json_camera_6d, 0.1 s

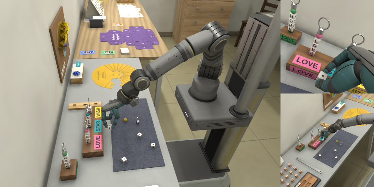R -119 124 804, -7 95 29, -100 -8 4, 5, tips 13 26 104, 13 50 106, 5 37 57. Camera 665, 5 -80 -60
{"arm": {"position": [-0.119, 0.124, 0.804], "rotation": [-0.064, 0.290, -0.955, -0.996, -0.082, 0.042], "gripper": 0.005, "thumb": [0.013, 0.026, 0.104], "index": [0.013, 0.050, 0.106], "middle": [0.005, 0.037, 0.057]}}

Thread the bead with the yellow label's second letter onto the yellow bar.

{"arm": {"position": [-0.162, 0.061, 0.828], "rotation": [0.035, 0.289, -0.957, -0.999, -0.020, -0.043], "gripper": 0.000, "thumb": [0.013, 0.030, 0.103], "index": [0.014, 0.045, 0.104], "middle": [0.005, 0.037, 0.056]}}
